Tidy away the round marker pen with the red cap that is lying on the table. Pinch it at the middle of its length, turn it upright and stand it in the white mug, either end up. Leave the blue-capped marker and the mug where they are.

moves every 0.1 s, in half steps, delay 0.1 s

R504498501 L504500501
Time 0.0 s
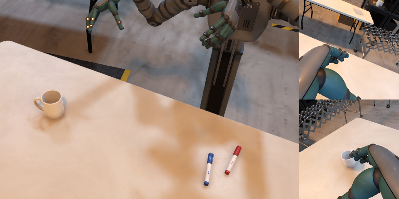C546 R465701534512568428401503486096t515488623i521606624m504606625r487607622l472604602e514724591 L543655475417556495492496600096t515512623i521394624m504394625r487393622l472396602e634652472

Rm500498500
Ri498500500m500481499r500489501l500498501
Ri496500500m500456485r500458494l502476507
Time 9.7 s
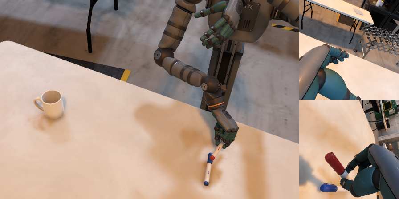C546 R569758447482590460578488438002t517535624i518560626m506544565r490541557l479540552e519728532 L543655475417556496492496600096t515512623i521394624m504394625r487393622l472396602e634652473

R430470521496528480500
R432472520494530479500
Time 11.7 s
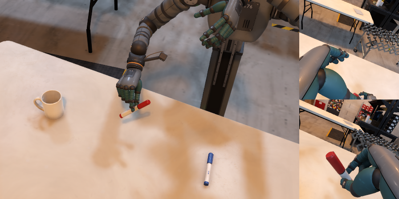C546 R490737469509584447455456422003t517534624i516560626m506545563r490542556l478542551e507725577 L543655475417556496492496600096t515512623i521394624m504394625r487393622l472396602e634652472

R430488521495530477500
R431488524495530477500
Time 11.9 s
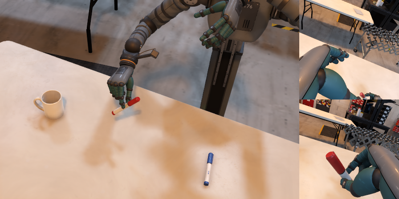C546 R480736472511582444440461431003t517534624i516560626m506545563r490542556l478542551e507726577 L543655475417556496492496600096t515512623i521394624m504394625r487393622l472396602e634652472

R431490524496530480500
R429490523496530480500
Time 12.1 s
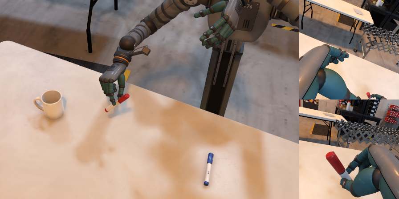C546 R474735474511581442432464437003t517534624i516560626m506545563r490542556l478542551e508726577 L543655475417556496492496600096t515512623i521394624m504394625r487393622l472396602e634652472

R429490523494528479500t501521492r500501500
R432490522494528479500
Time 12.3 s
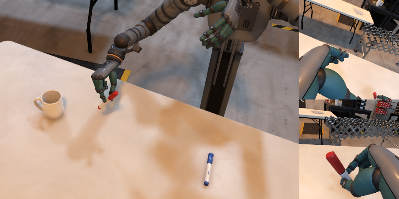C546 R466734476511578439422469445003t516534624i516560626m506545563r490542556l478542551e507726576 L543655475417556495492496600096t515512623i521394624m504394625r487393622l472396602e634652472

R431490524496530480500
R429490523496530480500
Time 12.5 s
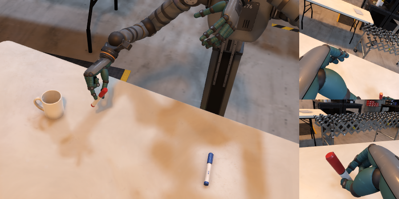C546 R458733478511577437414475455003t516535624i516560626m506545563r490543556l478542551e507726574 L543655475417556495492496600096t515512623i521394624m504394625r487393622l472396602e634652472

R430490521494530479500
R429492523495530477500
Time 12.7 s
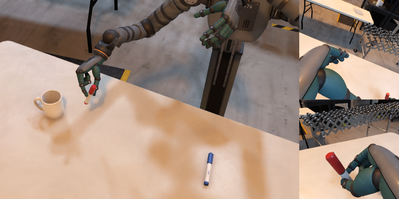C546 R450732480510574434408482465003t516535624i516560626m506545563r490543556l478542551e505726571 L543655475417556495492496600096t515512623i521394624m504394625r487393622l472396602e634652472

R424492526497528478500
R417492528496528480500
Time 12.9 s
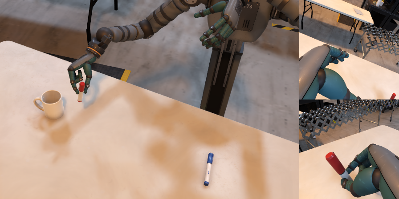C546 R441731482509573432404490476003t516535624i516560626m506545563r490543556l478542551e503724568 L543655475417556495492496600096t515512623i521394624m504394625r487393622l472396602e634652472

R411492528497524484500
R408494529497518489500
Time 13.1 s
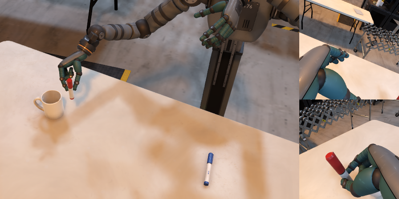C546 R431731485508571430401496485003t516535624i516560626m506545563r490543556l478542551e499721565 L543655475417556495492496600096t515512623i521394624m504394625r487393622l472396602e634652472

R415496527498512493500
R429500523
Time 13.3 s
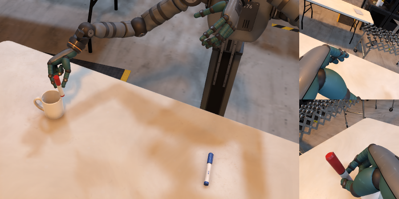C546 R421730488507570429401500490003t516535624i516560626m506545563r490543556l478542551e495717563 L543655475417556495492496600096t515512623i521394624m504394625r487393622l472396602e634652472

R450504517500502500500
R468508513
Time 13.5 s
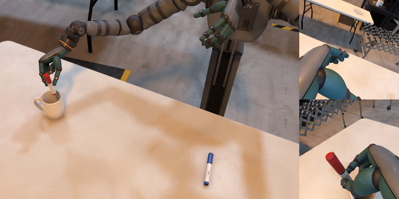C546 R415731490507570429401500490003t516535624i516560626m506545563r490543556l478542551e492713561 L543655475417556495492496600096t515512623i521394624m504394625r487393622l472396602e634652472

R485504508
hold
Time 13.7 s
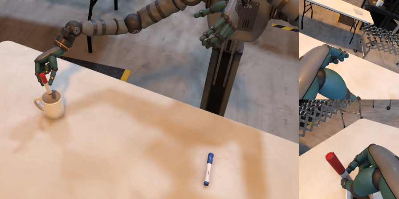C546 R412732490507570429400500490003t516535624i516560626m506545563r490543556l478542551e491712560 L543655475417556495492496600096t515512623i521394624m504394625r487393622l472396602e634652472

hold
hold
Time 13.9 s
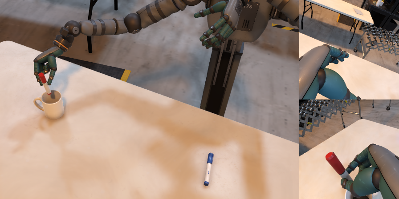C546 R412732490507570429400500490003t516535624i516560626m506545563r490543556l478542551e491712560 L543655475417556495492496600096t515512623i521394624m504394625r487393622l472396602e634652472

R504500501
hold
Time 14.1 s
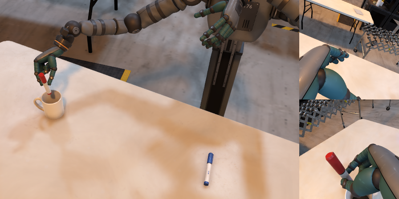C546 R412732490507570429400500490003t516535624i516560626m506545563r490543556l478542551e491712560 L543655475417556495492496600096t515512623i521394624m504394625r487393622l472396602e634652472

R505506504
R506522508502502501500
